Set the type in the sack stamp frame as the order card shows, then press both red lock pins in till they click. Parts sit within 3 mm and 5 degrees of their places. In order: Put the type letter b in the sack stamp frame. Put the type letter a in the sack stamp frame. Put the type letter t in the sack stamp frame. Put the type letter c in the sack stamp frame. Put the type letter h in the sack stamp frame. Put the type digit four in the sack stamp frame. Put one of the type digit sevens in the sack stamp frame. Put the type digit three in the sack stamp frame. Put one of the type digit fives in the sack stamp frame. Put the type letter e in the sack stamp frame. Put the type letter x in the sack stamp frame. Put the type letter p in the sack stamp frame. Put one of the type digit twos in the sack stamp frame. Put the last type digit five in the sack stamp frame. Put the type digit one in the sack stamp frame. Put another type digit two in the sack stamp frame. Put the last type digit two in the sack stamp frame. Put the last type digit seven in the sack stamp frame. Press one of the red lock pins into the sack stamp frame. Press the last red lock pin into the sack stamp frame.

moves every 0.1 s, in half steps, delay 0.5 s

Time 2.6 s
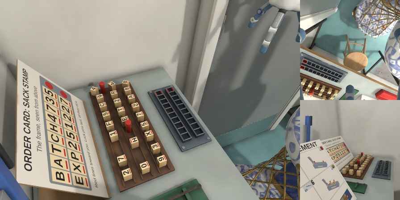C547 R588585390500600499541499409142t500418647i571541647m429541647e660502358

hold
R493498498500502500500
R482496495500504500500
R459494489500508500500
R434492481500512500500
R412488477500516500500
R401490474500518500500
R411486473501518502500e355480377
R425486478503514503500e358498360
R437490485503512503500e390514400
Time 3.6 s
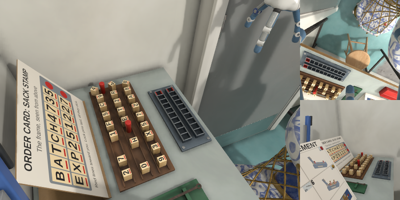C547 R582584388501600499537499407142t500418647i571541647m429541647e656501357

R445498491500510500500e417520451
R431494484499512502500e425522463
R411492473501518502500
R396494469501520502500
R394496472501520502500
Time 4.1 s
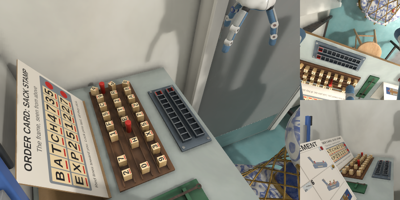C547 R560581381501600500523500403142t500418647i571541647m429541647e624496334

R396496471499520502500e418548484
R394496470501520502500e420554490
R398496471501520502500e429552499
R410496476501518502500e438548507
R432498482499514502500e455538509
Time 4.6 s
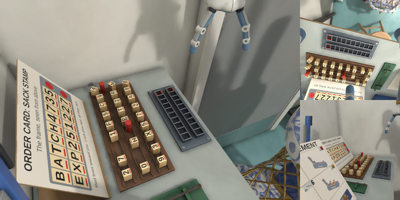C547 R538580375501600500509500400142t500418647i571541647m429541647e601503323

R455500488499510502500
R477498494
hold
hold
R500498500
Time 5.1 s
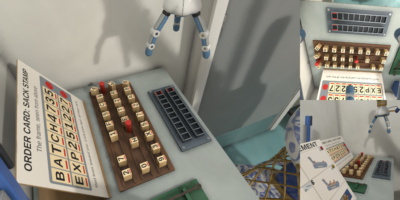C547 R513579368501600501492501400142t500418647i571541647m429541647e580517321

hold
hold
R502500499 B500499500
R503500497 B501498500
R507500496 B502497500
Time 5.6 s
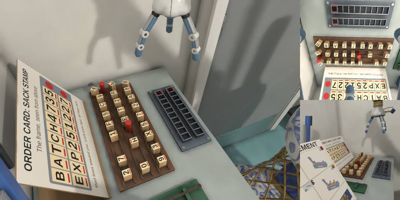C547 R509579367500600500489500401142t500418647i571541647m429541647e576521322

R509500493 B503496500
R510500493 B503494500
R512498492 B504493500
R514498490 B504492500
R517500487 B505491500
R519500486 B506490500
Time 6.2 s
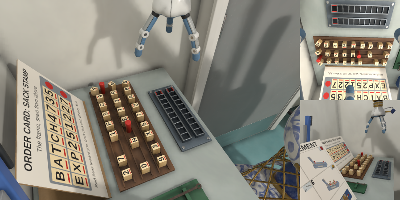C547 R509579367500600500489500401142t500418647i571541647m429541647e577520322

R519500486 B506489500
R520500484 B506488500
R525498485 B507487500
R524500483 B508487500
R523500479e524486481 B508486500
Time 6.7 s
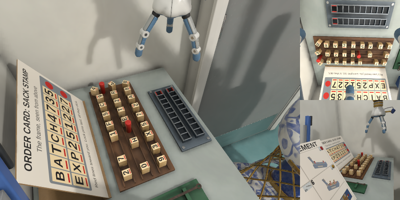C547 R509579367500600500489500401142t500418647i571541647m429541647e577517322

R527498480500500500500e526486482 B508485500
R526500482 B508485500
R526500480 B508485500
R527498478 B508485501
R527498480 B509485501
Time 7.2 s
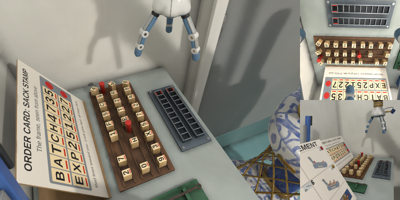C547 R509579367500600500489500401142t500418647i571541647m429541647e577513323

R527500480 B509485500
R527502478 B508485500
R526500482 B508485500
R526498482e527490492 B508486500
R524500481 B508486500
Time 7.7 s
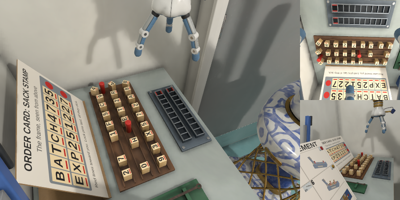C547 R509579367500600500489500401142t500418647i571541647m429541647e578509325

R524500481 B507487500
R524500483 B507487500
R521500486 B507488500
R518500484 B506489500
R519500486 B505490500
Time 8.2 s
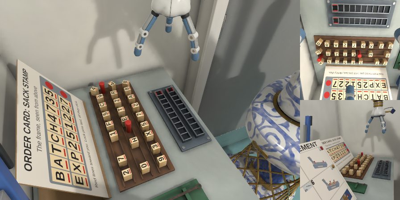C547 R509579367500600500489500401142t500418647i571541647m429541647e580505329

R519498486 B505491500
R514500490 B505492500
R510500491 B504493500
R510500493 B503494500
R509498495 B502495500
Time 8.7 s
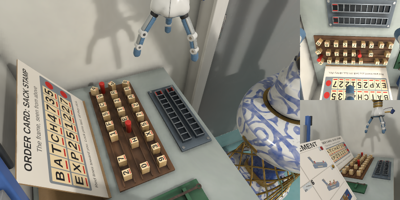C547 R509579367500600500489500401142t500418647i571541647m429541647e581502333

R505500495 B502497500
R503500497 B501498500
hold
hold
hold
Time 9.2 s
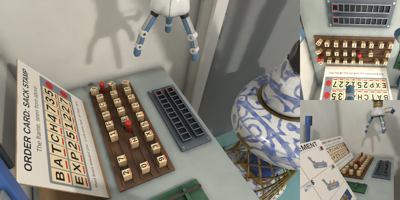C547 R509579367500600500489500401142t500418647i571541647m429541647e582500337

hold
hold
Rt500501500i499499500m501499500
Ri496498501m504498501
Rt500520506i483490505m517490505
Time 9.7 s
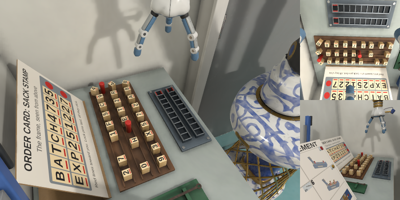C547 R509579367500600500489500401142t500418647i571541647m429541647e583500338

Rt500525507i483490505m517490505
Rt500525506i483490504m517490504
Rt500529501i483490502m517490502
Rt500532497i483490501m517490501
Rt500532494i483490500m517490500
Rt500531490i484491499m516491499
Rt500529487i488493498m512493498
Rt500527483i492495497m508495497
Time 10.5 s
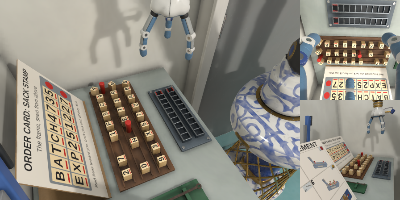C547 R509579367500600500489500401105t500442653i554531652m446531652e583500338

Rt500524480i494497497m506497497
Rt500521480i495497497m505497497
R498500501t500517482i495498497m505498497
R491500507t500514479i497498498m503498498
R483502515500502500500t500508488
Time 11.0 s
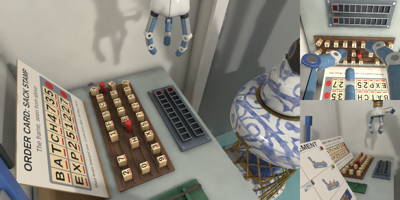C547 R509579367500600500489500401036t500491644i530517652m470517652e583500338

R467510530500506500500t500504492
R454522542500508500500t500501496
R443540549500510500500t500500496
R442554552501510502500t500500496e409544495
R444566551501508502500t500500496e413548500
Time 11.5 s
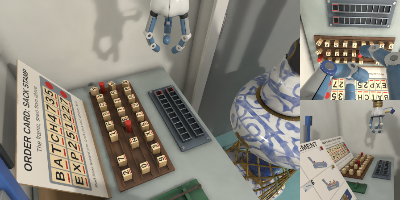C547 R508579368500600500489500401033t500524614i522513647m478513647e582500338

R449574546501508502500t500500496e419548508
R452582543501508502500e427548513
R457584537501506502500t500500499e433548515
R460586536501506504500e438550517
R462586534501506504500t500500501e443552518
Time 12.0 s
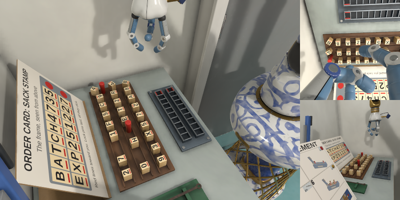C547 R496587378501600500482500402035t500527603i522512647m478512647e563508336

R466580528t500500502
R473570522501504502500
R482550516t500501502
R488532510501502502500
R495514504
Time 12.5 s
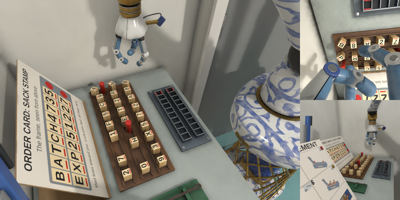C547 R484608389501600500475500403036t500528599i522512647m478512647e543521340

hold
hold
hold
R500518500500502500500
R499534502500504500500
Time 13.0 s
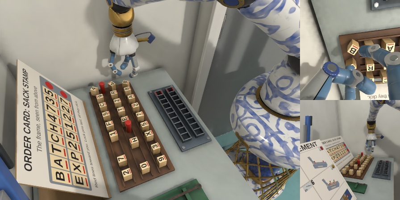C547 R477624395501600500472500404036t500528602i522512647m478512647e533531345

R499536502
R501528502e491516496
R502524499
R499520498
R500514500
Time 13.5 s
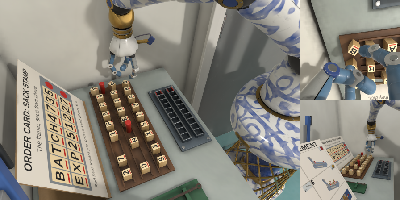C547 R477626394500600500472500404036t500529602i522512647m478512647e533532345

R500508500
R500504500
hold
hold
hold
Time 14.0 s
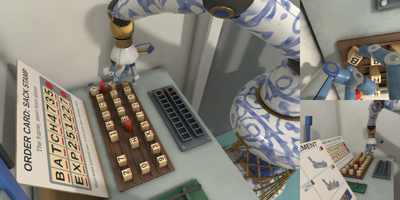C547 R477634395500600500470500405036t500529602i522512647m478512647e530536345

Ri495497500m505497500
hold
hold
hold
Ri497499499m503499499
Ri496499498m505499498
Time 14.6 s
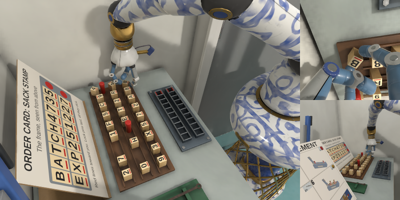C547 R477635395500600500470500405036t500529602i522512647m478512647e530536345

Ri495499498m506499498
Ri494499498m507499498
Ri494500498
Ri493500498m507499498
hold
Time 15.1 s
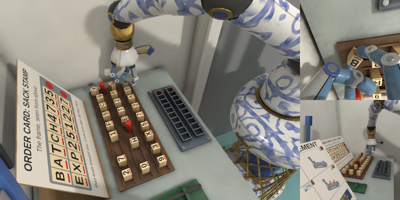C547 R477635395500600500470500405030t500529602i518510647m482510647e530536345

hold
R500486500
R502470499
R505442496500498500500
R513424486500496500500e531458485
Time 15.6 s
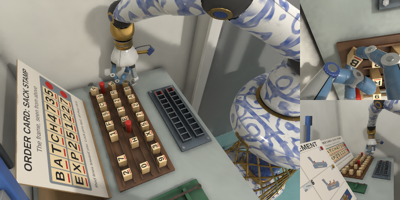C547 R477635395500600500470500405029t500529602i517510647m483509647e530536345

R534432459500486500500e549446467
R556456432500476500500e566440454
R570476418500470500500e576440453
R573490415499468498500e577444457
R575498412499466498500e578448466
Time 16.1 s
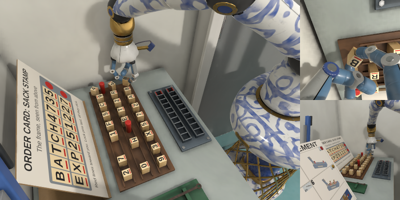C547 R477629394500600500471500404029t500529602i517510647m483509647e532533344

R574500410501466498500e582452473
R574500410501466498500e584458480
R572502411499468498500e582462487
R574504410499468498500e580464496
R573506413499468498500e575468501
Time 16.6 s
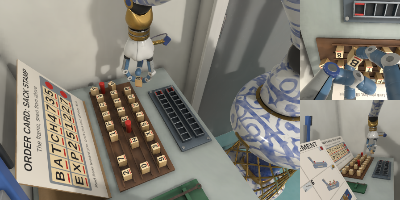C547 R491618378499600500491500400029t500529602i517510647m483509647e549518334

R567514421499470498500e561478503
R557522430499474498500e542486503
R539526454499482498500e518496497
R520524476
R506516492
